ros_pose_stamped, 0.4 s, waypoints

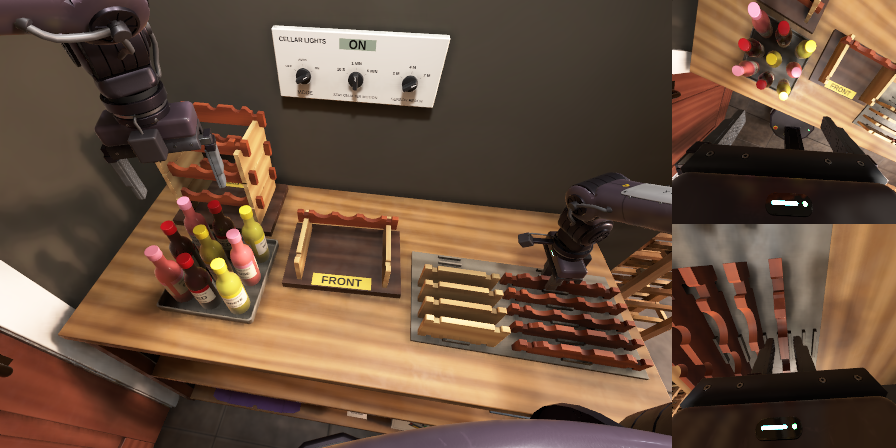R 395 -608 52, -7 -16 -98, 93 -37 0, 27. L 531 143 392, 0 0 -100, 0 -100 0, 110. Base. Head -12 50. Camera 131 -19 725, 62 -13 -77, -21 -98 0
right_pose: {position: {x: 0.3953, y: -0.6080, z: 0.0524}, orientation: {x: 0.823, y: 0.561, z: -0.074, w: 0.048}}
right_gripper: {position: 0.0266}
left_pose: {position: {x: 0.5307, y: 0.1427, z: 0.3921}, orientation: {x: -1.000, y: 0.000, z: 0.001, w: 0.001}}
left_gripper: {position: 0.1100}
base: {forward: 0.0000, left: 0.0000, turn_left: 0.000}
head: {pan: -0.211, tilt: 0.874}

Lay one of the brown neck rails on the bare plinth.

right_pose: {position: {x: 0.3953, y: -0.6080, z: 0.0364}, orientation: {x: 0.823, y: 0.561, z: -0.073, w: 0.049}}
left_pose: {position: {x: 0.5307, y: 0.1426, z: 0.3917}, orientation: {x: -1.000, y: 0.000, z: 0.000, w: 0.000}}
base: {forward: 0.0001, left: 0.0000, turn_left: 0.000}
head: {pan: -0.209, tilt: 0.874}
